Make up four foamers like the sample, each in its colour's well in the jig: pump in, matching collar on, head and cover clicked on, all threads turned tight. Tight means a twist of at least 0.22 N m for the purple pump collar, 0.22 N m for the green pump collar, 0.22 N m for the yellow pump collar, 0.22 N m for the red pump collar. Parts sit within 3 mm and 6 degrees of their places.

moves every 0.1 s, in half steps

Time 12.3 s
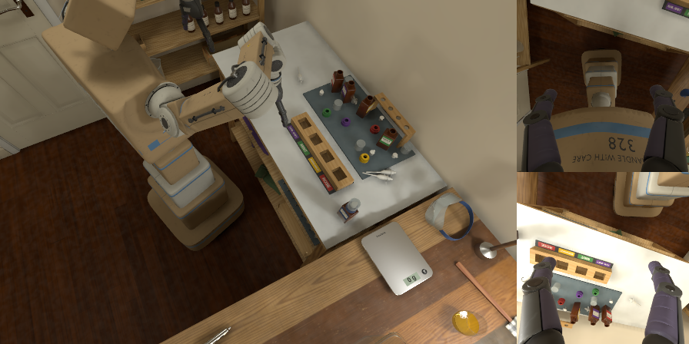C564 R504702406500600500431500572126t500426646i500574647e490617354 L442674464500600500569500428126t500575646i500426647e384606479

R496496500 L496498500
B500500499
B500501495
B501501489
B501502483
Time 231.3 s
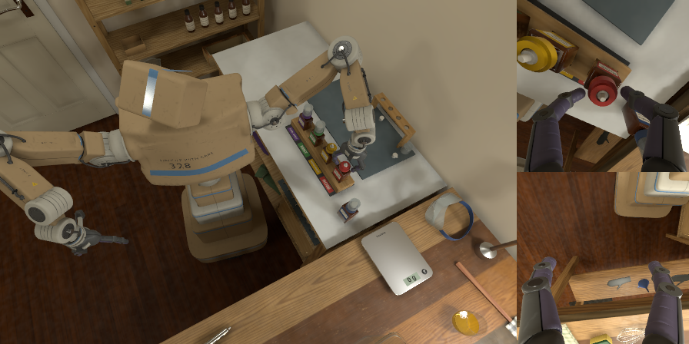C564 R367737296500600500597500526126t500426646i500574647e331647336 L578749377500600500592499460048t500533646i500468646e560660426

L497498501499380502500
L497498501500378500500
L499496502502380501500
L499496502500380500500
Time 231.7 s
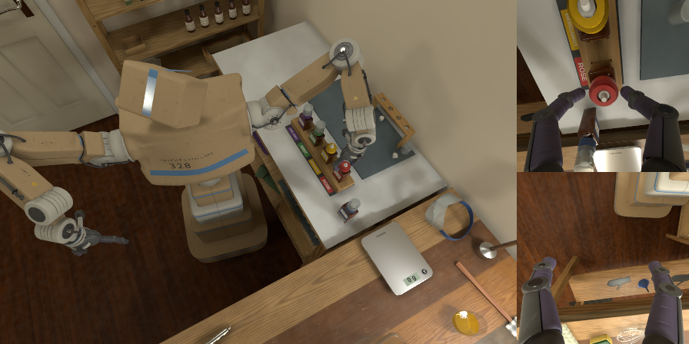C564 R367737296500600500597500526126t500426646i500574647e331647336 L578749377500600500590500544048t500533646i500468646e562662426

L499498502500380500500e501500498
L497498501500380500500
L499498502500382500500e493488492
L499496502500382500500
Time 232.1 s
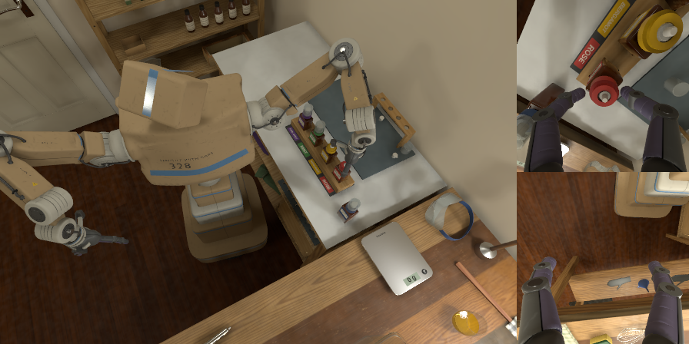C564 R367737296500600500597500526126t500426646i500574647e331648336 L578750377500600500526500597048t500533646i500468646e562662426

L498496504499380502500
L497498501497378501500e507510504
L499498502500380500500e497494496
L499498502500382500500e495488493
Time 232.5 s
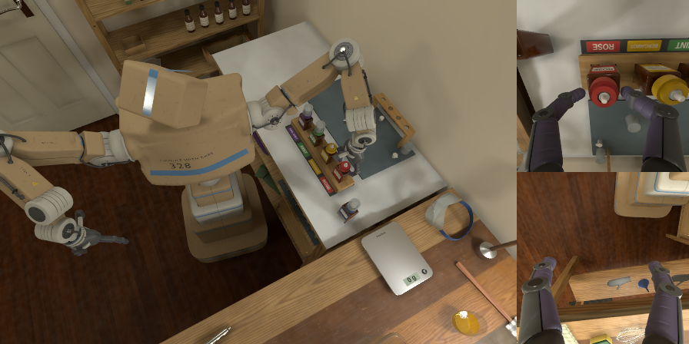C564 R367737296500600500597500526126t500426646i500574647e331648336 L578749377500600500444500583048t500533646i500468646e562662426

L499496502500378500500
L498496504500386500500
L499498502500428500500
L499498502500470500500
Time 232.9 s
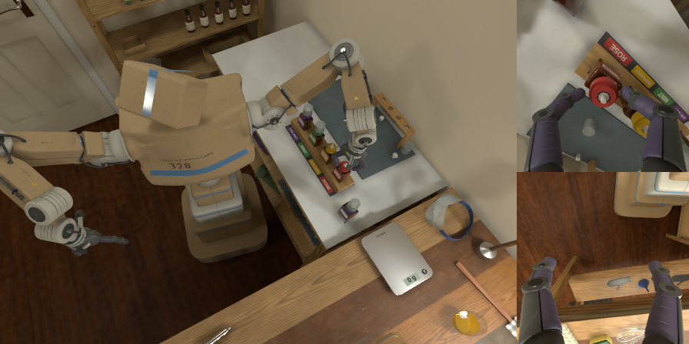C564 R367737296500600500597500526126t500426646i500574647e331648336 L578749377500600500405500532048t500533646i500468646e562663426

hold
hold
L496498503498506499500t500495500i500505500
L498500504498510499500
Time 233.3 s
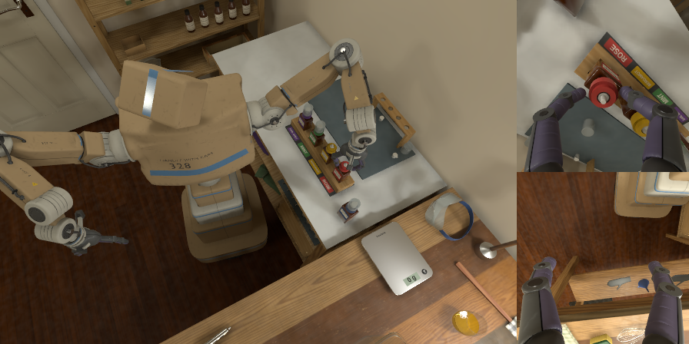C564 R367737296500600500597500526126t500426646i500574647e331648336 L578750377500600499406500533044t500530646i500470646e562663427

L499500502500514500500t500495500i500505500
L499498502500524500500t500495500i500505500
L497498501500558500500t500495500i500505500
L499498502500594500500t500499500i500501500
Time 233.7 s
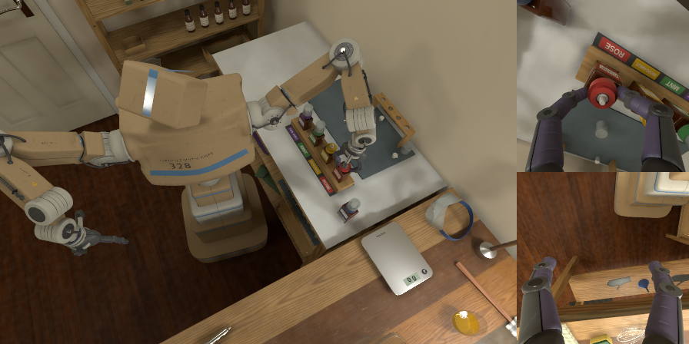C564 R367737296500600500597500526126t500426646i500574647e331648336 L578750377500600500420500560037t500526646i500473647e562662427

L499498502500614500500t500495498i500509497
L499498502500616500500t500488496i500518494e491482491
L497498501500618500500t500484495i500523492
L497496501498618499500i500522493
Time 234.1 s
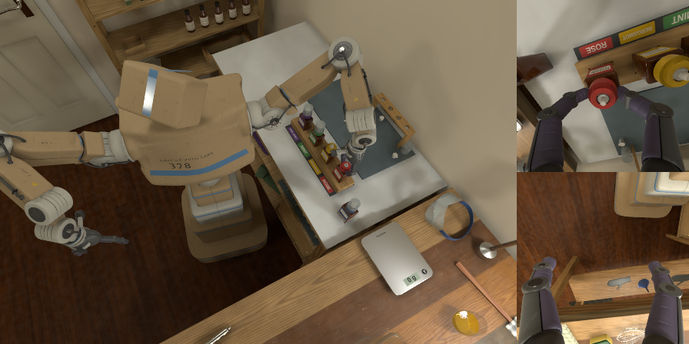C564 R367737296500600500597500526126t500426646i500574647e331647336 L578750377500600500492500600034t500526646i500475646e560659425

L496496503498618499500t500484495
L498496504498616499500
L499498502501616498500
L499498502501618498500
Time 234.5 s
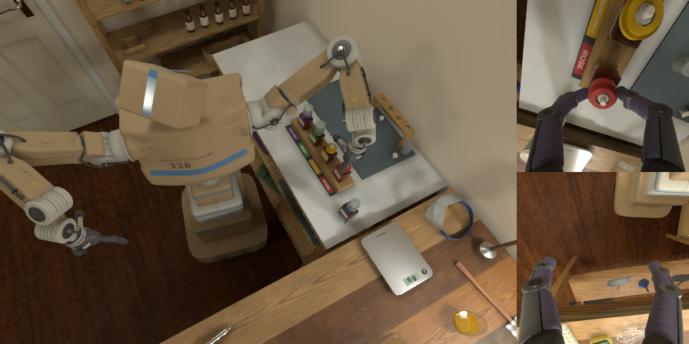C564 R367737296500600500597500526126t500426646i500574647e331647336 L578750377500600500568500573034t500525646i500475646e559657424

L497498501500620500500e490484488
L496496503500620500500
L498496504498618499500
L499496502498618499500
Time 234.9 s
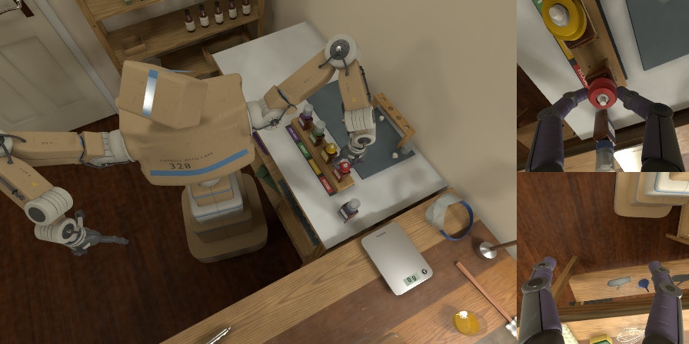C564 R367737296500600500597500526126t500426646i500574647e331648336 L578750377500600499600500497034t500525646i500475646e557654423

L499498502501620498500
L499498502501618498500e502500496
L499496502498618499500
L499496502498618499500
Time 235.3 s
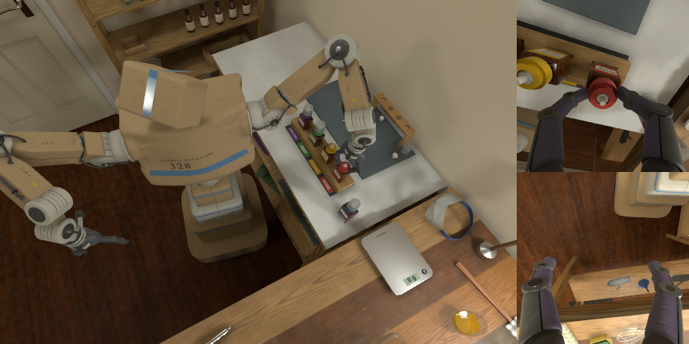C564 R367737296500600500597500526126t500426646i500574647e331648336 L578750377500600499564500423034t500525646i500475646e557654422

L498498504501618498500
L497498501501616498500e506506501
L497498501500620500500
L499498502498618499500
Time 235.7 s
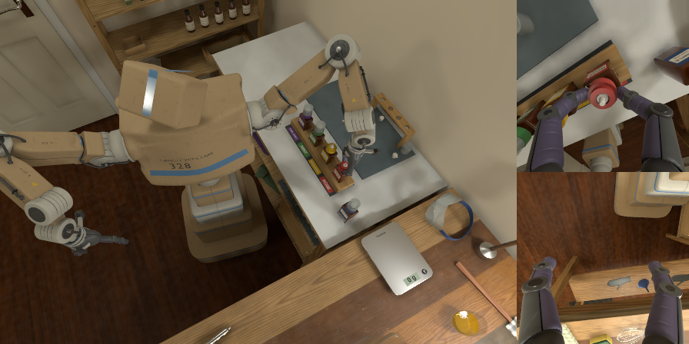C564 R367737296500600500597500526126t500426646i500574647e331648336 L578750377500600500485500401034t500525646i500475646e557654422

L501496503498618499500e498498499
L499496502500618500500e505506503
L497496501500618500500
L497498501500618500500
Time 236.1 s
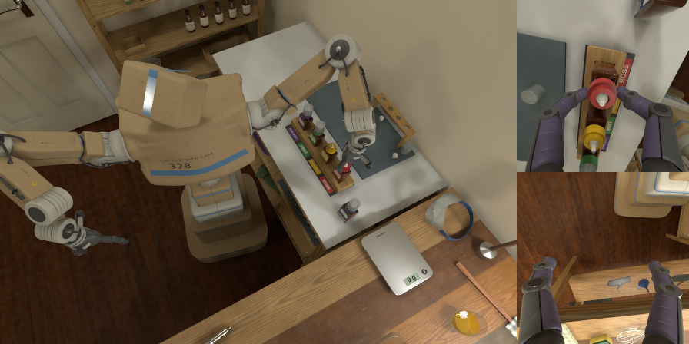C564 R367737296500600500597500526126t500426646i500574647e331647336 L578750377500600500416500445034t500525646i500475646e557654422

L499498502500618500500
L499498502500610500500e490484485
L497496501500570500500
L497496501500530500500
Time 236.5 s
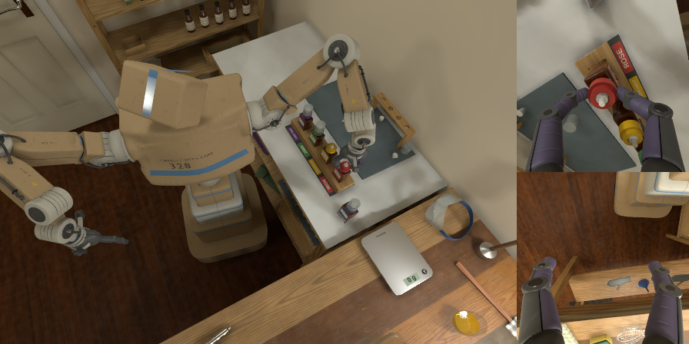C564 R367737296500600500597500526126t500426646i500574647e331648336 L578751377500600500400500505034t500525646i500475646e555651420

hold
hold
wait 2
L498496504500498500500t500492498i500512497
L498496504500488500500t500501500i500501500
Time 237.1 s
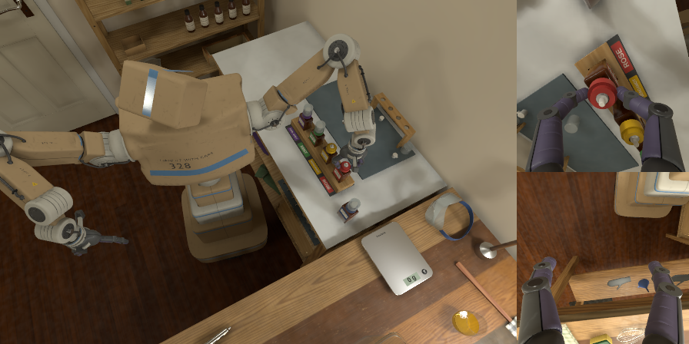C564 R367737296500600500597500526126t500426646i500574647e331648336 L578750377500600500400500505034t500525646i500474646e555651420

L499494502500452500500t500502500i500498500
L499494502498414499500t500504500i500496500
L499494502498390499500t500505500i500494500
L496496503500384500500t500505500i500494500
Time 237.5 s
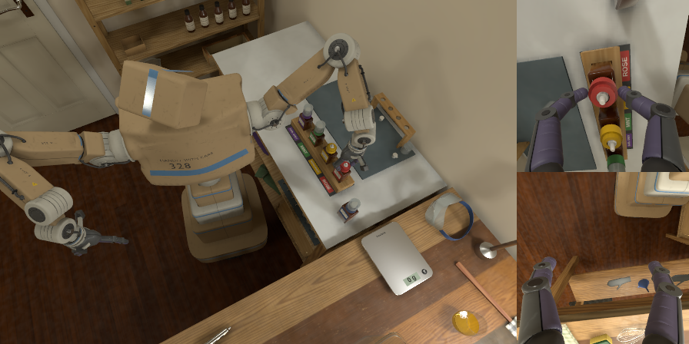C564 R367737296500600500597500526126t500426646i500574647e331648336 L578750377500600500411500455043t500530646i500471647e555652422

L497498501499382502500i500497500
L499498502500384500500
L499496502500384500500
L497496501500382500500e505508503
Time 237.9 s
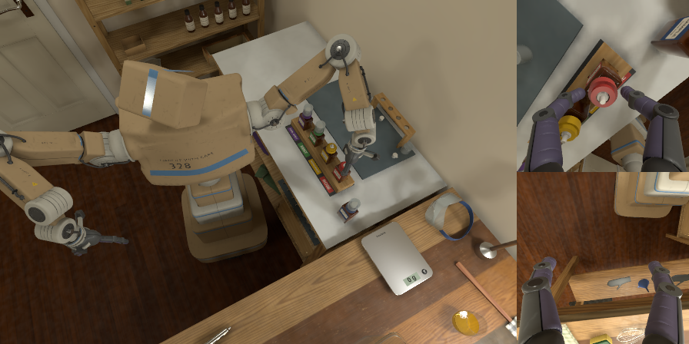C564 R367737296500600500597500526126t500426646i500574647e331648336 L578750377500600500475500403049t500533646i500468647e558655423

L497498501500384500500
L496498503500382500500
L499498502500384500500
L499496502500384500500
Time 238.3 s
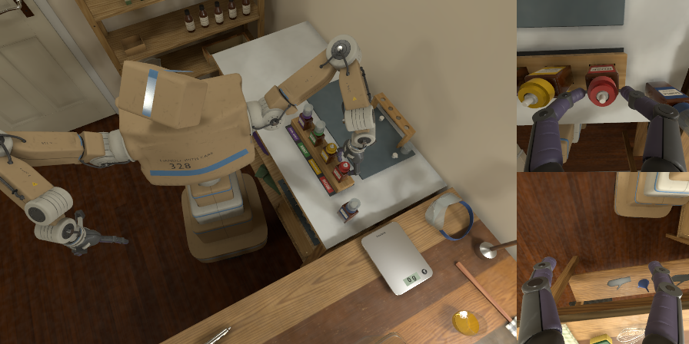C564 R367737296500600500597500526126t500426646i500574647e331648336 L578750377500600500555500416049t500533646i500468647e559657425

L499496502500382500500
L497498501500382500500
L497498501500384500500
L497498501499384502500
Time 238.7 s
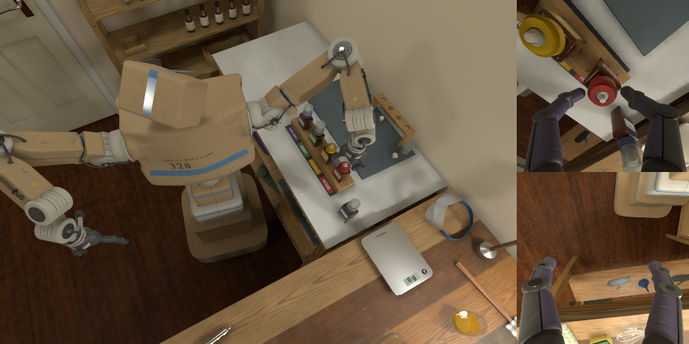C564 R367737296500600500597500526126t500426646i500574647e331648336 L578750377500600500599500485049t500533646i500468647e561660426

L499496502500382500500
L499498502500384500500
L499498502500384500500e505506498
L499496502499390502500
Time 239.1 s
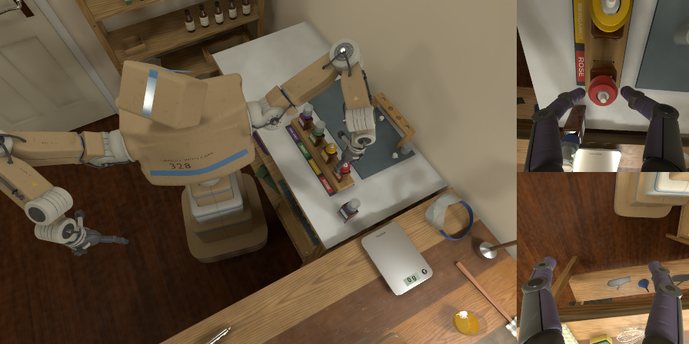C564 R367737296500600500597500526126t500426646i500574647e331648336 L578750377500600500577500563049t500533646i500468647e562663427

L497496501500428500500
L497498501
L496498503500496500500
hold
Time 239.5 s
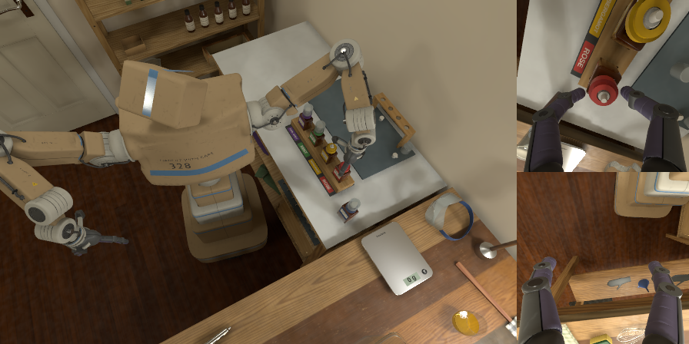C564 R367737296500600500597500526126t500426646i500574647e331648336 L578750377500600500553500585049t500533646i500468647e562663427

hold
L499498502
hold
L497498501500502500500t500495500i500505500
L497500501500506500500
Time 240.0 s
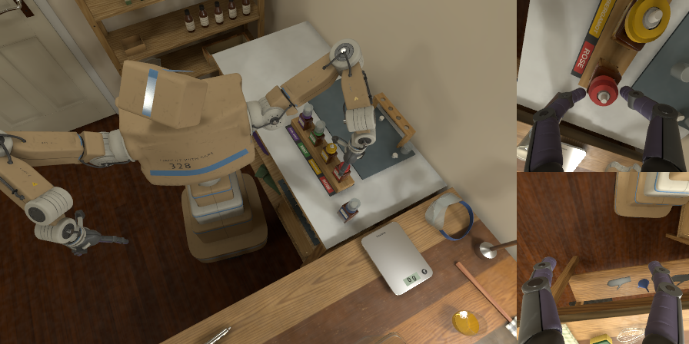C564 R367737296500600500597500526126t500426646i500574647e331648336 L578750377500600500554500584044t500531646i500470647e562663427

L497502501500510500500t500495500i500505500
L497500501500514500500t500495500i500505500
L497498501500538500500t500495500i500505500
L497498501500576500500t500499500i500501500
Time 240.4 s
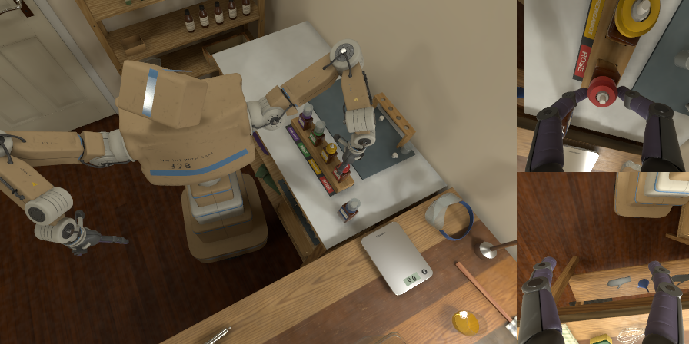C564 R367737296500600500597500526126t500426646i500574647e331648336 L578751377500600500570500571037t500527646i500473647e563663426

L496498503500604500500t500489496i500517494
L496498503500616500500t500477491i500533486
L498498504498600499500t500470486i500542478
L499496502498570499500t500471487i500541479
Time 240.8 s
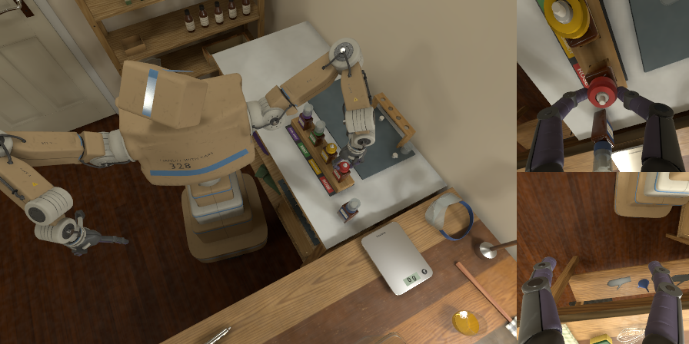C564 R367737296500600500597500526126t500426646i500574647e331648336 L578751377500600499600500505033t500525645i500475646e561661426

L499496502500552500500i500542479
L499496502501544498500
L499496502501542498500
L498496504498542499500
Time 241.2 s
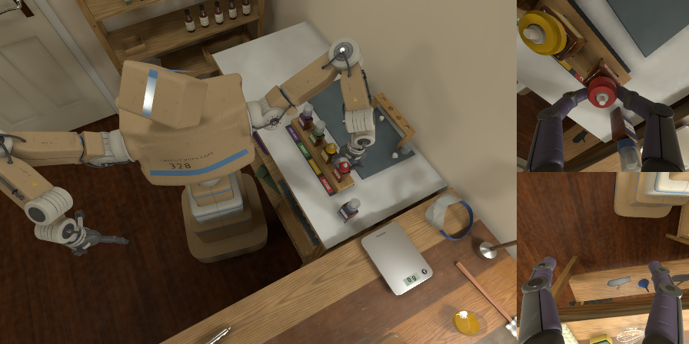C564 R367737296500600500597500526126t500426646i500574647e331648336 L578751377500600500596500474033t500525645i500475646e561660425

L499496502498542499500
L499498502500542500500
L497498501500542500500
L497496501500542500500
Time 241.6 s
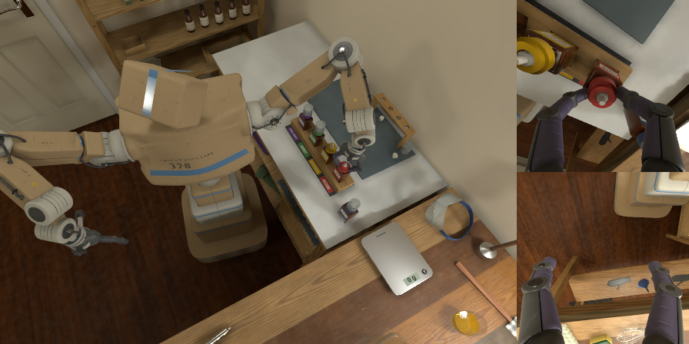C564 R367737296500600500597500526126t500426646i500574647e331648336 L577751377500600500584500446033t500525645i500475646e561660425

L499496502498544499500
L499496502498544499500
L497496501498536499500
L499498502500498500500
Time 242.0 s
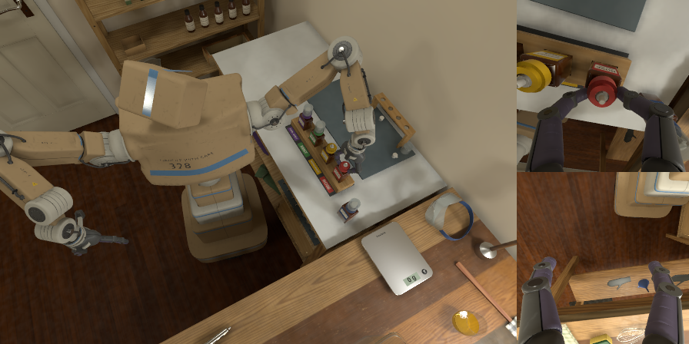C564 R367737296500600500597500526126t500426646i500574647e331648336 L577751377499600499568500426033t500525645i500475646e560659425

hold
L499496502
hold
hold
L497498501498512499500
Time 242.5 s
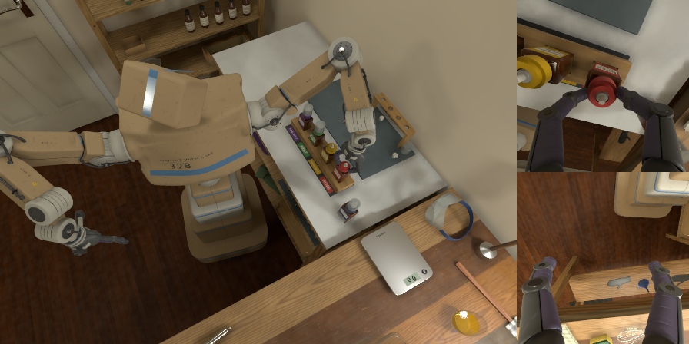C564 R367737296500600500597500526126t500426646i500574647e331648336 L578751377499600500573500432033t500525645i500475646e560659425

L499498502498522499500t500470487i500544477
L499496502500524500500
L499496502500520500500
hold
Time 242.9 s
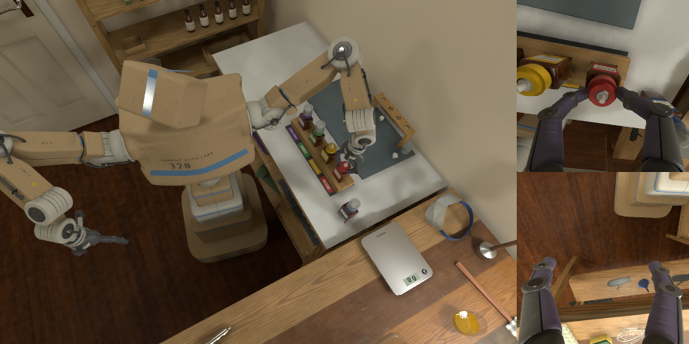C564 R367737296500600500597500526126t500426646i500574647e331648336 L578751377499600500562500422033t500524645i500475646e560659425

hold
L498498504501502498500
hold
hold
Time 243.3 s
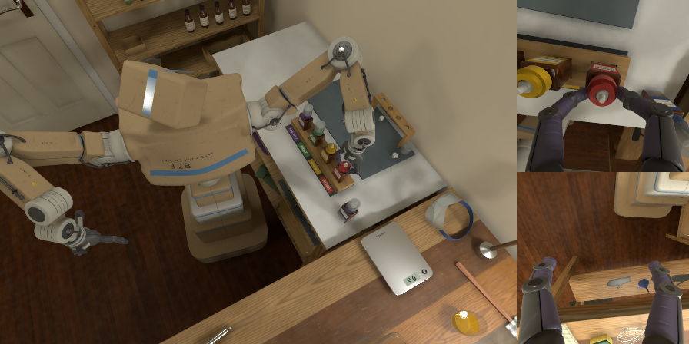C564 R367737296500600500597500526126t500426646i500574647e331648336 L577751377500600500561500421032t500524645i500475646e560658424

L501496503498508499500t500469485i500546473
L501496503498514499500t500467484i500548472
L499498502500514500500i500548471
L499498502500512500500
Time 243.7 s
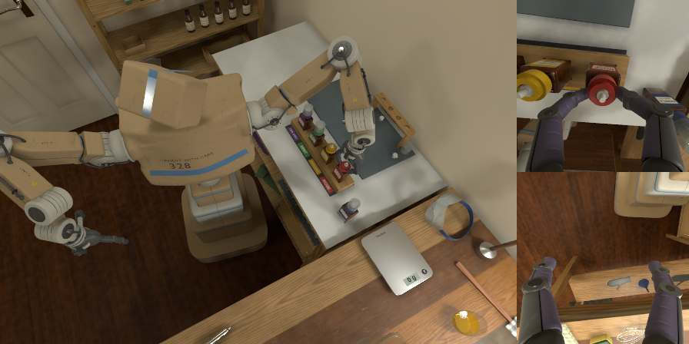C564 R367737296500600500597500526126t500426646i500574647e331648336 L577751377500600500556500417032t500524645i500475646e560658425

hold
hold
L500498504t500474489i500538481
L498500504t500491497i500514496
L498498504t500501500i500499500
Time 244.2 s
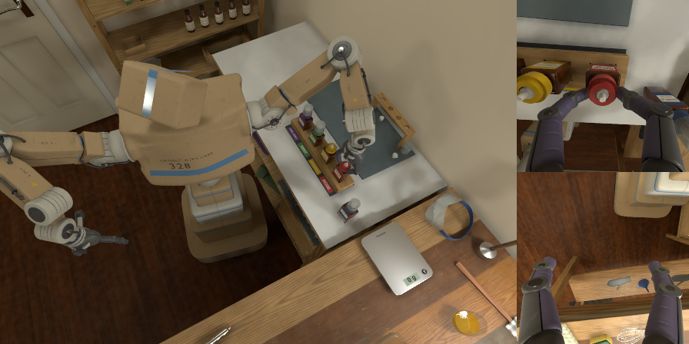C564 R367737296500600500597500526126t500426646i500574647e331648336 L577751377500600500554500416033t500525645i500475646e560658425

L498496504t500503500i500497500
L498494504t500504500i500496500
L499490502500502500500t500507500i500493500
L503480504t500507501
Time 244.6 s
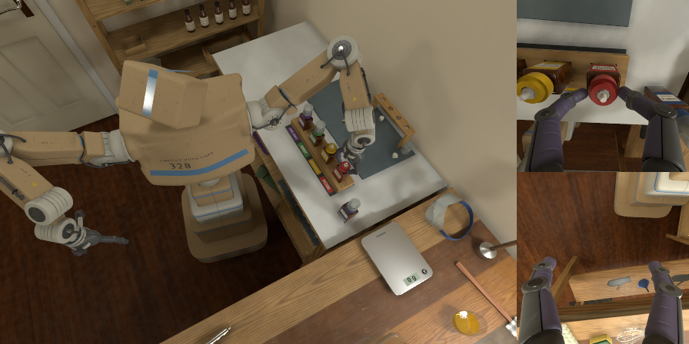C564 R367737296500600500597500526126t500426646i500574647e331648336 L578750377500600500553500415043t500530645i500470646e559658425

L510472507500500500500t500504501
L534480518500494500500i500498501
L562498528500486500500
L586518538500472500500
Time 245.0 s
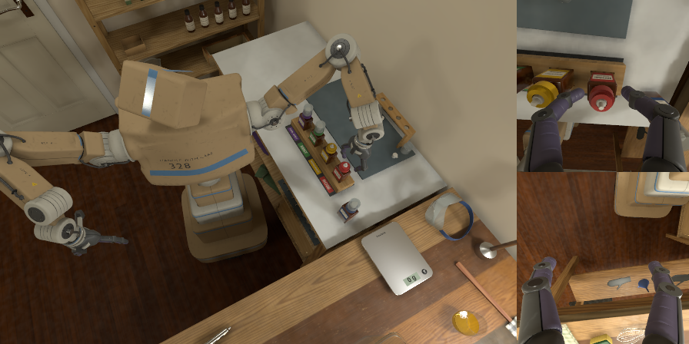C564 R366737296500600500597500526126t500426646i500574647e331648336 L585747380499600500557500418051t500534646i500466647e559657425

L598530542500458500500
L605536546501448498500
L605538546501446498500
L600536546501448498500
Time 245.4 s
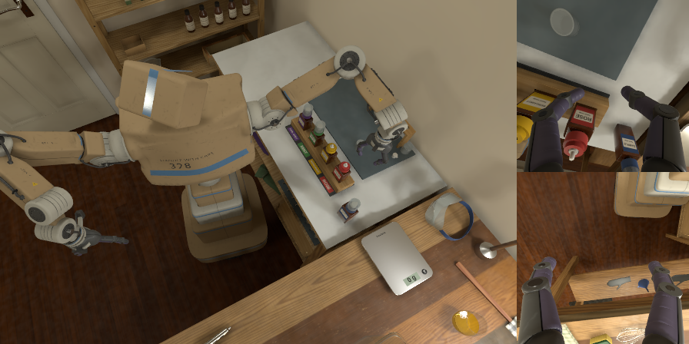C564 R367737296500600500597500526126t500426646i500574647e331648336 L606754389499600499581501441051t500534646i500466647e565664421

L603538545502446496500
L598538542502448496500
L595540543502450496500
L586536538499458497500e529568436
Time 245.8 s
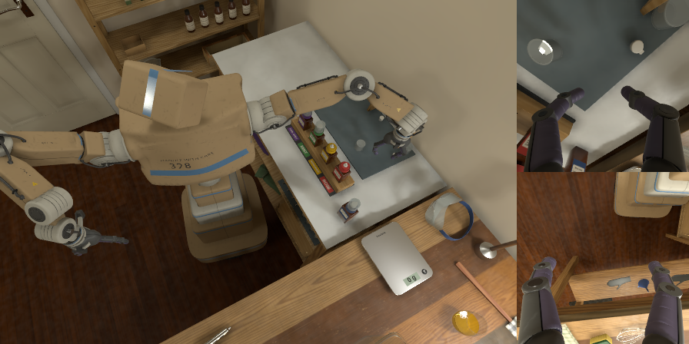C564 R367737296500600500597500526126t500426646i500574647e331648336 L627763397499600500597501474051t500534646i500466647e573677410

L579534535499466497500e523572447
L569534532499472497500e517580464
L551534524499482497500
L529530518499492497500
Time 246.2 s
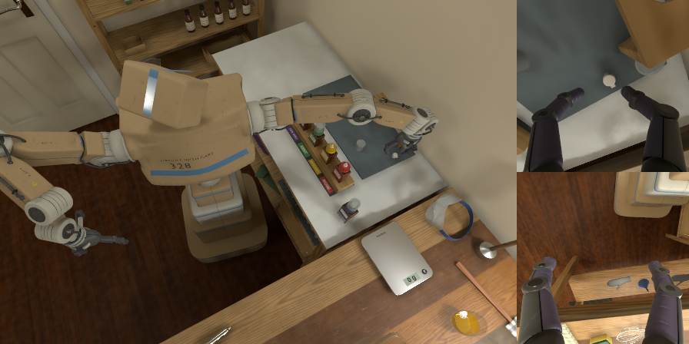C564 R367737296500600500597500526126t500426646i500574647e331648336 L641770403499600500600501493051t500534646i500466647e577693402

L513516509
hold
hold
hold
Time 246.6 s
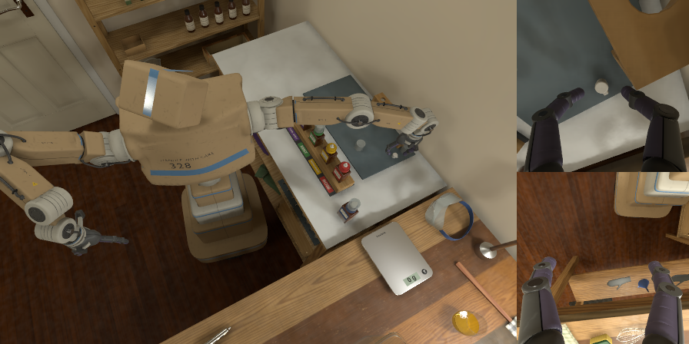C564 R367737296500600500597500526126t500426646i500574647e331648336 L643773404500600500600500494051t500534646i500466647e577697403

L494498503500502500500t500495500i500505500
L491502504500504500500
L492506503t500495500i500505500
L495508502t500495500i500506500
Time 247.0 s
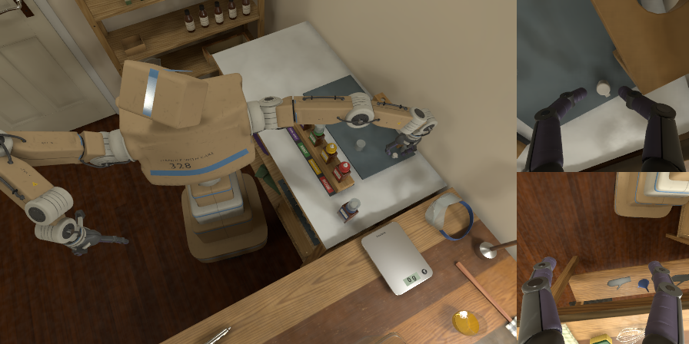C564 R367737296500600500597500526126t500426646i500574647e331647336 L642774404500600500600500492042t500529646i500470647e577697403

L497510501t500495500i500506500
L497508501t500495500i500506500
L496504503t500495500i500506500
Lt500495500i500506500
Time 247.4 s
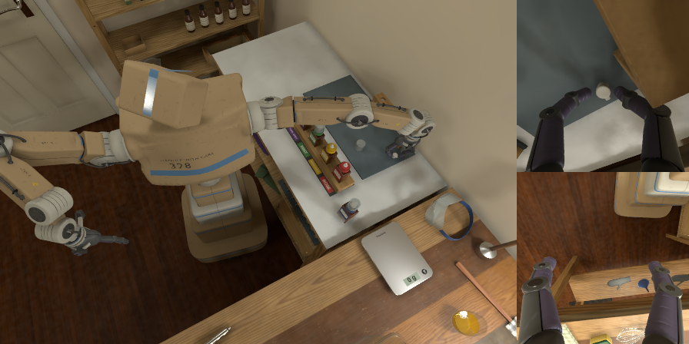C564 R367737296500600500597500526126t500426646i500574647e331648336 L642776404500600500600500492029t500523646i500477647e577698403

Lt500495500i500506500
Lt500495500i500506500
Lt500495500i500506500
Lt500495500i500506500
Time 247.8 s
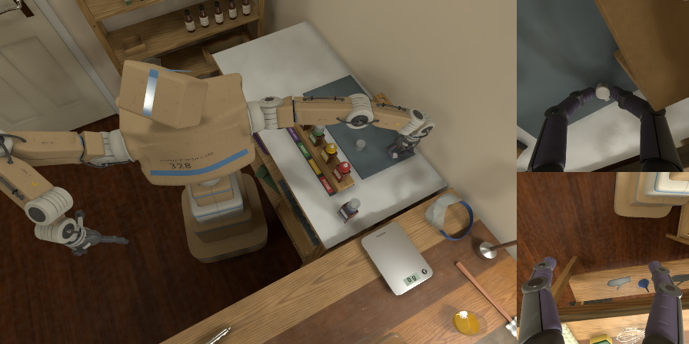C564 R367737296500600500597500526126t500426646i500574647e331648336 L642776405500600500600500492018t500517646i500483647e577698403

Lt500497499i500505498
L496494500t500493497i500512495
L491478500t500488494i500519491e497470501
L483458498501502498500t500487494i500519491
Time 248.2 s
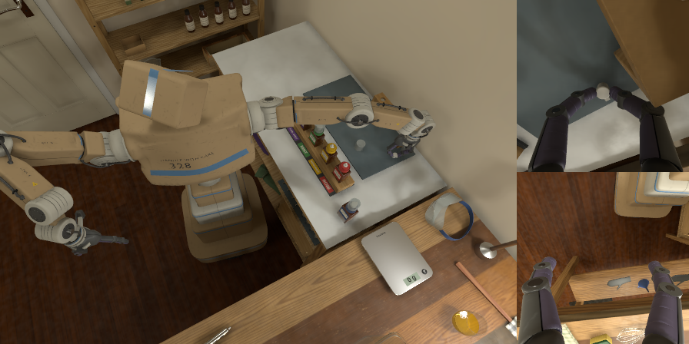C564 R367737296500600500597500526126t500426646i500574647e331647336 L642775404500600500600500493015t500516646i500485647e577696403

L466450496501510498500t500486494i500520491
L447454497500520500500
L437456499502526501500
L425454497502538501500
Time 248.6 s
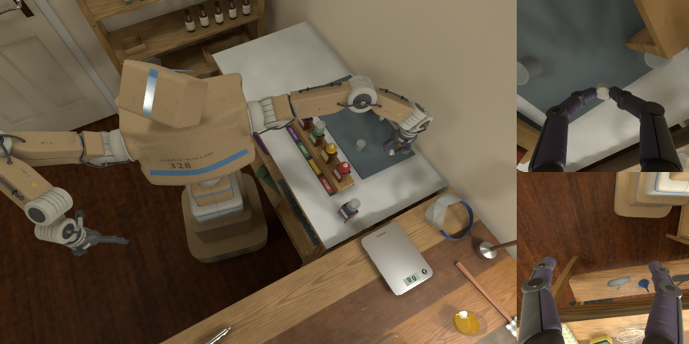C564 R367737296500600500597500525126t500426646i500574647e331647336 L634766403501600500598499481014t500516646i500485646e574678408

L411448494502556501500
L399446494501568503500
L398448496501570503500
L400450493499570502500
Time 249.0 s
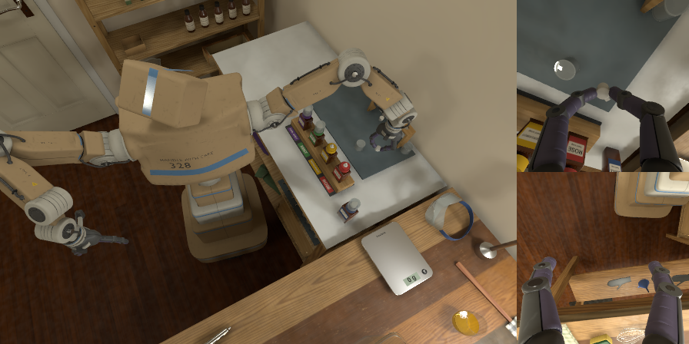C564 R367737296500600500597500526126t500426646i500574647e331647336 L615756402501600500581499441014t500516646i500485646e563658415

L399448490499570502500e430432522
L401450491501568503500e433448533
L399450490501570503500e436462548
L397450489501572503500e442478567
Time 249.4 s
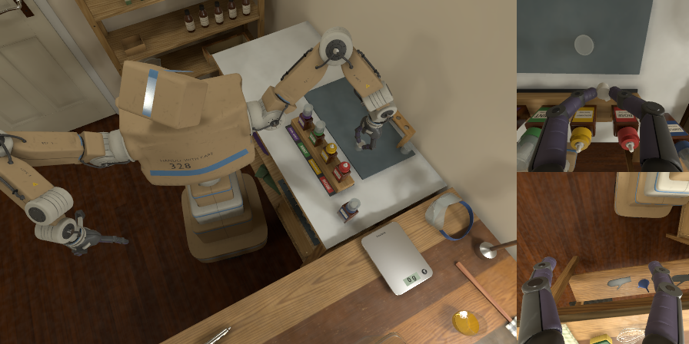C564 R367737296500600500597500526126t500426646i500574647e331648336 L594747401501600500543500410014t500516646i500485646e548646424

L399452490499570502500e456504583
L400454493501562503500e468524587
L403458492502552501500e478532577
L426476495502532501500e494530551
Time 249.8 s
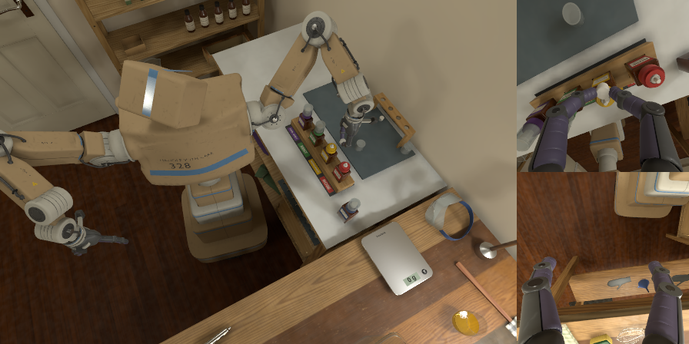C564 R367737296500600500597500526126t500426646i500574647e331648336 L573738399501600500501500400014t500516646i500485646e540649441

L450492496501516503500e507528531
L472502497e510520515
Le507508504
hold
